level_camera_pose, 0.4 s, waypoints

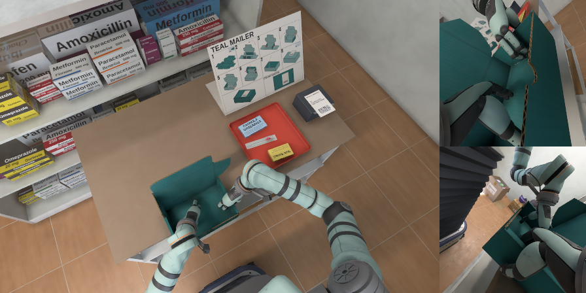R 36 971 220, -1 100 -2, -88 -2 -48, 22, tips 13 21 104, 17 55 105, 3 56 105. L -98 987 179, -16 99 6, -25 2 -97, 81, tips 14 10 102, 18 -85 105, 3 -90 105. Base. Camera 1719, 0 91 42, 100 0 0
R509743305499600498412498452022t500500500i500500500m500500500 L476747295484599506475502403081t500500500i500500500m500500500 B500500500

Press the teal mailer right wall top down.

R507730307498600498412497452027i501504501m500503501 L475750295484598506475502403071t503496500i502511502
